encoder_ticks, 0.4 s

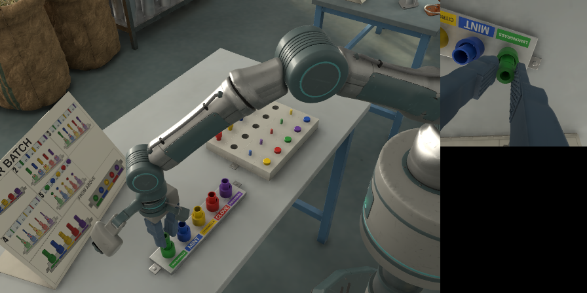R joints -34 58 68 0 53 48, 605 383 79, -1 -1 -100, 25 97 -1, 20. Torso joints 269. Base. Camera 220 849 929, 31 -66 -68, -92 -40 -4
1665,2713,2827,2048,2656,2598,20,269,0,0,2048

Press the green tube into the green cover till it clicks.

1665,2725,2823,2049,2650,2597,10,269,0,0,2048
